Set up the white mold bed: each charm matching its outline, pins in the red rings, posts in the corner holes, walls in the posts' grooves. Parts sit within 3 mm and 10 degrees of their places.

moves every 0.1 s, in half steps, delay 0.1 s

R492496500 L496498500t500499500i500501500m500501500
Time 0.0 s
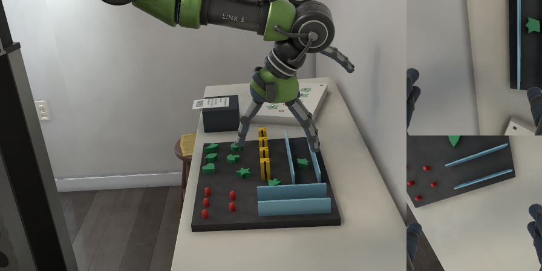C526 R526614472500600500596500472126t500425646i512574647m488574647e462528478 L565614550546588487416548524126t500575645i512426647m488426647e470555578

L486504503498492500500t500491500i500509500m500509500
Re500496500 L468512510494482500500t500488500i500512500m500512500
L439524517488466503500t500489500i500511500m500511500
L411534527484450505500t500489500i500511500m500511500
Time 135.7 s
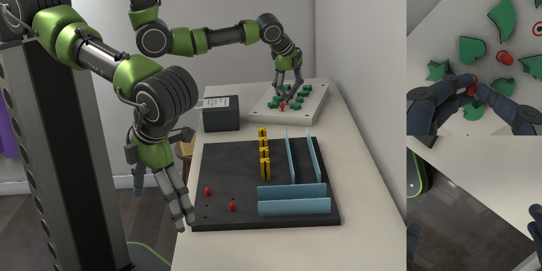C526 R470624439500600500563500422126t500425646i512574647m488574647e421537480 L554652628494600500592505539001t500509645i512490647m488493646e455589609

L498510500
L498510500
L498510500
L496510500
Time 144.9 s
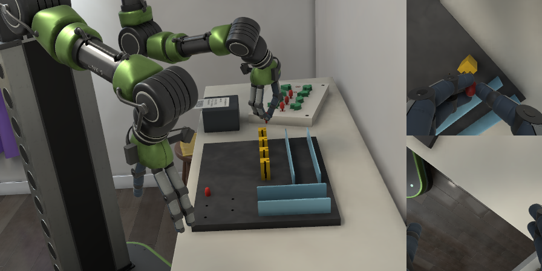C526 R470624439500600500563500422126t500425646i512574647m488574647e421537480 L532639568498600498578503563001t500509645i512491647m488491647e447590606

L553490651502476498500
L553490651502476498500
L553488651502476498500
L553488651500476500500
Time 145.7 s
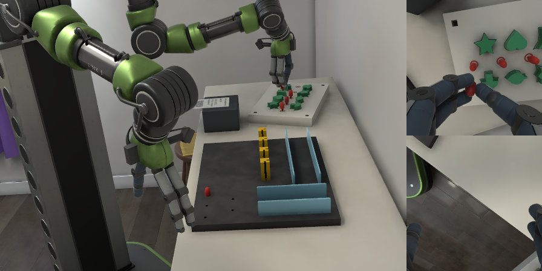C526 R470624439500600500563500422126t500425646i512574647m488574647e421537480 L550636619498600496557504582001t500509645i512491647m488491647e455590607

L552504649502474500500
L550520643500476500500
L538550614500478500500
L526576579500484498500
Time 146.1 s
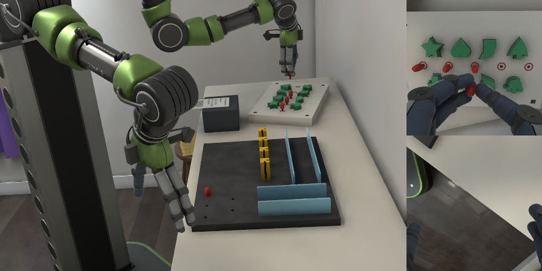C526 R470624439500600500563500422126t500425646i512574647m488574647e421537480 L560637644498600496545505589001t500509645i512491647m488491647e468587612

L514580539502490498500
L505566516
L500540504
L498518500
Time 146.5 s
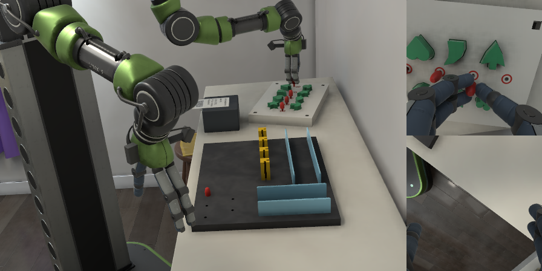C526 R470624439500600500563500422126t500425646i512574647m488574647e421537480 L563649654499600495538505592001t500509645i512491647m488491647e474585616

hold
hold
hold
hold
hold
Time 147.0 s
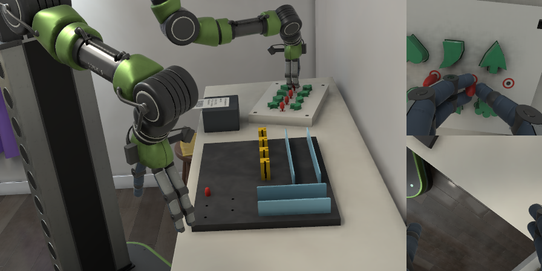C526 R470624439500600500563500422126t500425646i512574647m488574647e421537480 L563652654499600496538504593001t500509645i512491647m488491647e475585616

L496496498
hold
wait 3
L498502500498500500500
L498506500496500500500
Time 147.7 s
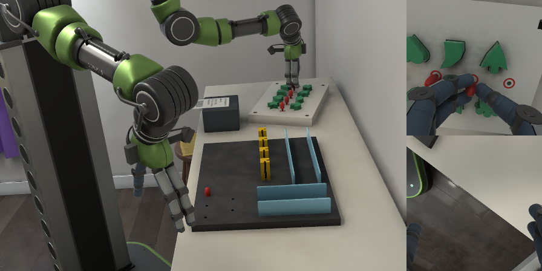C526 R470624439500600500563500422126t500425646i512574647m488574647e421537480 L563652654499600496538504593001t500509645i512491647m488491647e474585616

L498510500
L498510500
L498512500
L498510502
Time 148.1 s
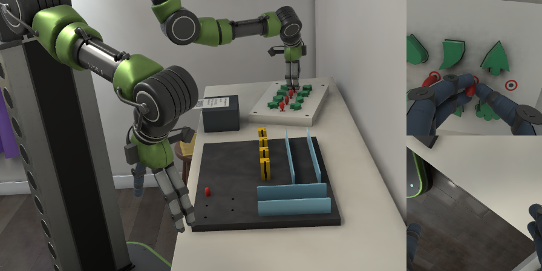C526 R470624439500600500563500422126t500425646i512574647m488574647e421537480 L563653654499600494538506592001t500509645i512491647m488491647e475585616

L496510500
hold
hold
hold
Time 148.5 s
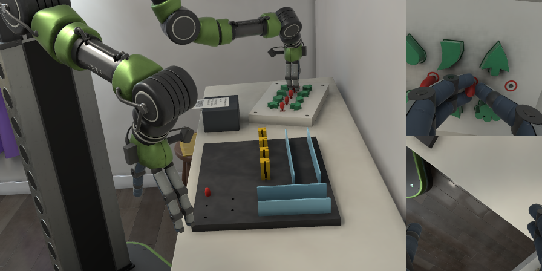C526 R469624439500600500563500422126t500425646i512574647m488574647e421537480 L564654654499600494538505592001t500509645i512491646m488491646e475584616

L496504500t500493497
Lt500497498i500503498m500503498
L496502498t500503500i500498500m500498500
L496500498t500507501i500494500m500495500
L496498498t500507501i500493500m500494500
L496492500t500506501i500493501m500494501
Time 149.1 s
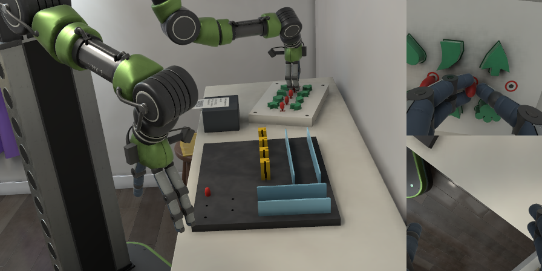C526 R470624439500600500563500422126t500425646i512574647m488574647e421537480 L564654654499600494538506592005t500512645i512490646m488489646e475584616

L496474498t500502500m500497500
L491454490500502500500i500499500m500499500
L478440461502506500500i500501500
L460438426502508500500i500501500
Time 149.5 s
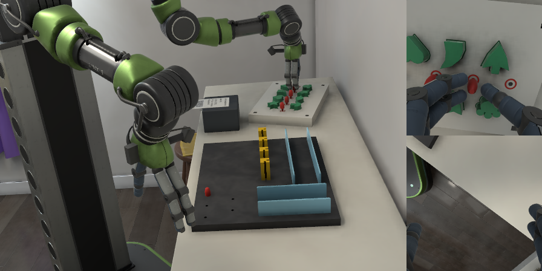C526 R470624439500600500563500422126t500425646i512574647m488574647e421537480 L563651653499600494538506592015t500517645i512484647m488484646e474585616

L442450389502510500500
L430466366500512500500
L424484354500512500500
L424494352500512500500
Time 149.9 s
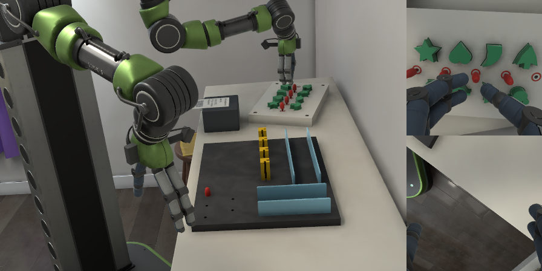C526 R470624439500600500563500422126t500425646i512574647m488574647e421537480 L555643637499600496543504590015t500516645i512485647m488484646e463588610

L422500352500514500500
L421502350500514500500
L421502350500514500500
L423502350500512500500
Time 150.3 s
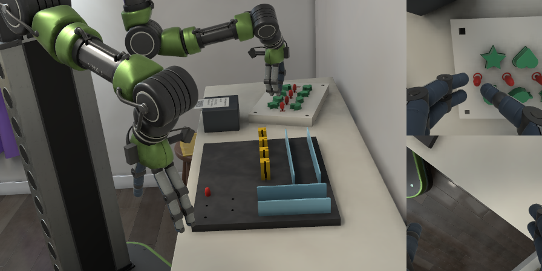C526 R470624439500600500563500422126t500425646i512574647m488574647e421537480 L542642613499600497550503587015t500516645i512485647m488484646e448590607

L423502350500512500500
L423502350500512500500
L421502350500514500500
L423502348498514500500
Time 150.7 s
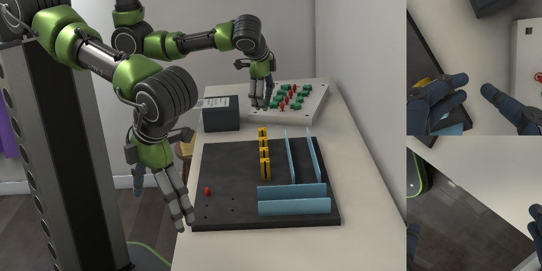C526 R470624439500600500563500422126t500425646i512574647m488574647e421537480 L530642587500600498556502583015t500516645i512485647m488484646e441590609

L421504348498514502500
L421504348498512502500
L423502348500512500500
L423502348500512500500
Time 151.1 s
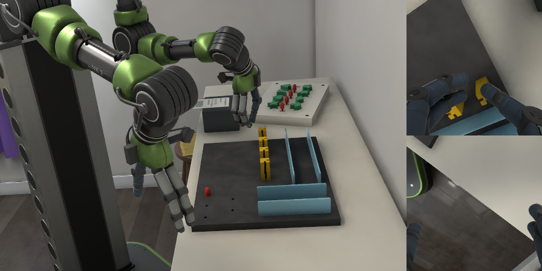C526 R470624439500600500563500422126t500425646i512574647m488574647e421537480 L517643562500600499562501578015t500516645i512485647m488484646e443590609

L423502348500514500500
L421502348500514502500
L421506348500514502500
L423510350500512500500
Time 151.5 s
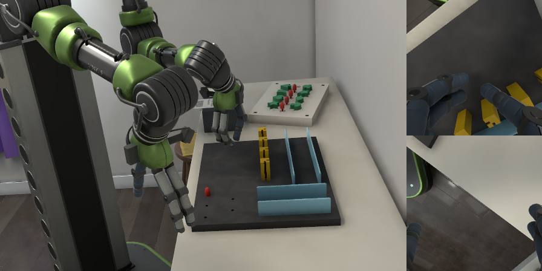C526 R470624439500600500563500422126t500425646i512574647m488574647e421537480 L504643537500600500568500573015t500516645i512485647m488484646e449590600

L428524360500512500500
L437538377500510500500
L455548412498510500500
L473548447
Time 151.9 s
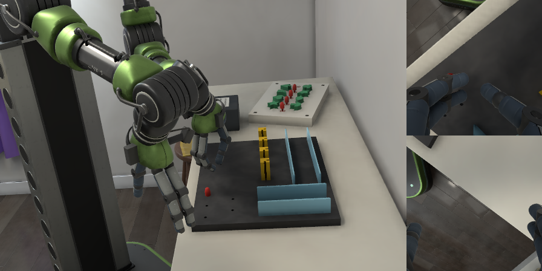C526 R470624439500600500563500422126t500425646i512574647m488574647e421537480 L493646516500600501572499569015t500516645i512485647m488484646e452587583

L487534477
hold
hold
hold
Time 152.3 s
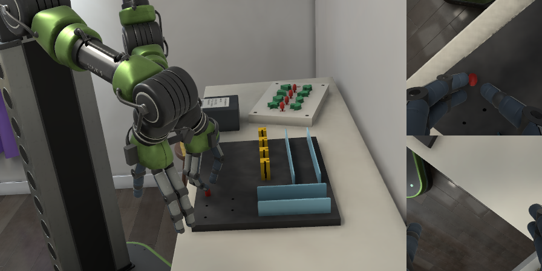C526 R470624439500600500563500422126t500425646i512574647m488574647e421537480 L488653506501600500575500566015t500516645i512485647m488484646e452585578

hold
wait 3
L500500504
hold
hold
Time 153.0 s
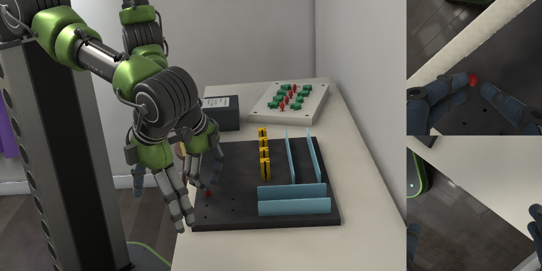C526 R470624439500600500563500422126t500425646i512574647m488574647e421537480 L488654506500600500575500566015t500516645i512485647m488484646e452585578

hold
L500510502500502500500
L498520502
L498528502
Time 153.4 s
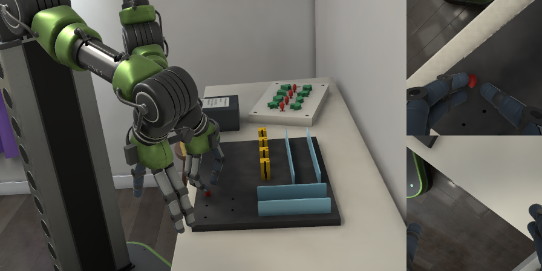C526 R470624439500600500563500422126t500425646i512574647m488574647e421537480 L488655507500600500575500566015t500516645i512485647m488484646e452585578

L498528502
L500522502
L500510502500500500500
hold
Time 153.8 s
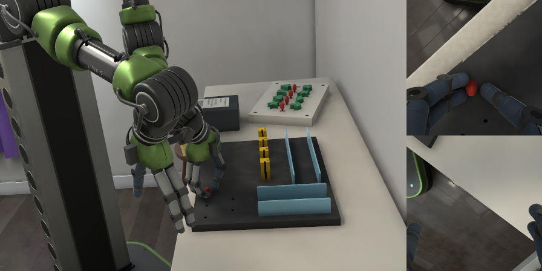C526 R470624439500600500563500422126t500425646i512574647m488574647e421537480 L488659507500600500575500566015t500516645i512485646m488484646e452585577

Lt500496500i500505500m500505500
hold
Lt500496500
L498502502t500496500i500505500m500505500
Lt500496500i500505500m500505500
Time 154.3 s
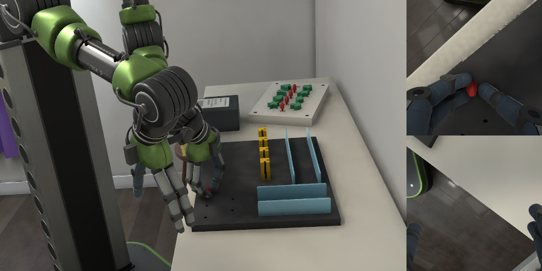C526 R470624439500600500563500422126t500425646i512574647m488574647e421537480 L489659507500600500575500566008t500513645i512488646m488488646e453585577

Lt500498500i500500501m500505500
Lt500498499i500501499m500501499
Lt500495497i500504498m500503498
Lt500491496i500506497m500505497
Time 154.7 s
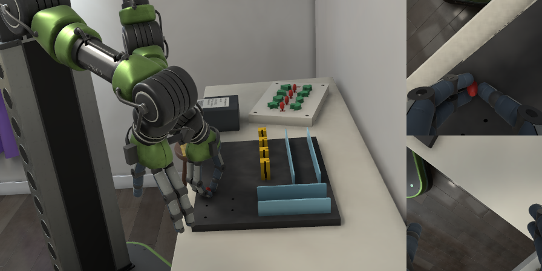C526 R470624439500600500563500422126t500425646i512574647m488574647e421537480 L488659507500600500575500566005t500512646i512490647m488491647e453585577

Lt500492497
L500500502m500506498
L500496502t500494498
L500490502
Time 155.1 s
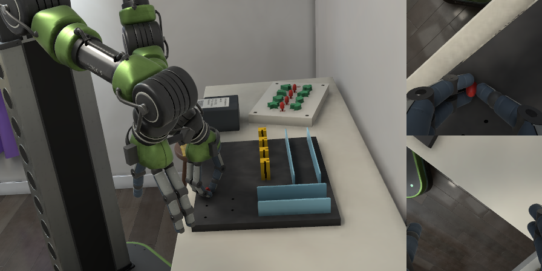C526 R470624439500600500563500422126t500425646i512574647m488574647e421537480 L488659507500600500575500566002t500510644i512491646m488491646e453585577

L500484502
L498476502
L498472502
L498476502
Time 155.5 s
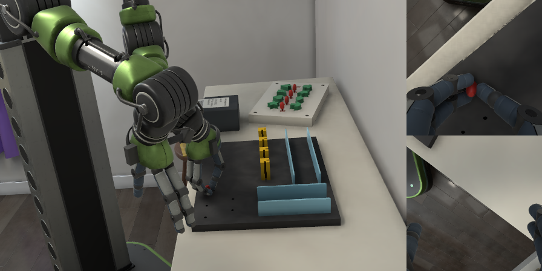C526 R470624439500600500563500422126t500425646i512574647m488574647e421537480 L489657507500600500575500566002t500510645i512491646m488491646e452585577

hold
hold
L500496502
hold
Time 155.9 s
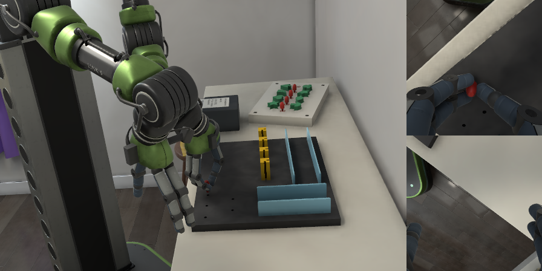C526 R470624439500600500563500422126t500425646i512574647m488574647e421537480 L488654507500600500575500566002t500510645i512491646m488491646e452585578

hold
L503480510500496500500
L507462522500492500500
L523450551500484500500
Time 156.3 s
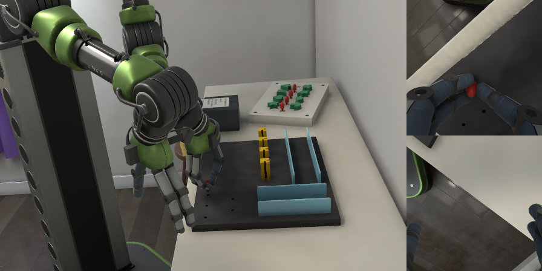C526 R470624439500600500563500422126t500425646i512574647m488574647e421537480 L489653507500600500575500566002t500510645i512491646m488491646e452585578

L539448584500478500500
L555460615500472500500
L564472637498470500500
L568484646500468500500
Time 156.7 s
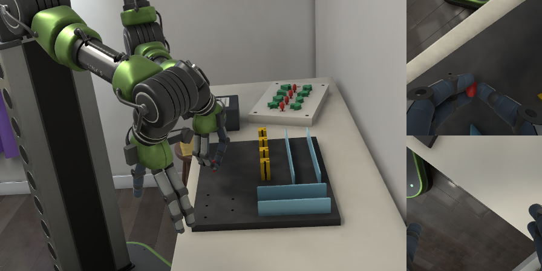C526 R470624439500600500563500422126t500425646i512574647m488574647e421537480 L493646516500600500569500573002t500510645i512491646m488491646e452588587

L571490650500468500500
L571494650500468498500
L570496648500468498500
L570498648500468498500
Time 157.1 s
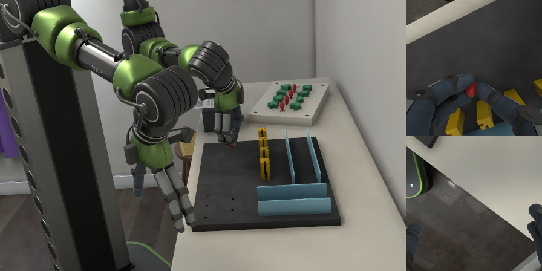C526 R470624439500600500563500422126t500425646i512574647m488574647e421537480 L507643543500600499552501585002t500510645i512491646m488491646e449590601

L571498650500468498500
L571498650502468498500
L571496650502468498500
L571496650502468498500
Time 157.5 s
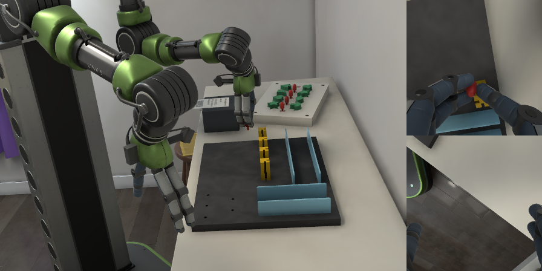C526 R470624439500600500563500422126t500425646i512574647m488574647e421537480 L519643568500600498535502593002t500510645i512491646m488491646e445590607

L571496650500468498500
L571496650500468498500
L571498650502468498500
L573498650502468498500
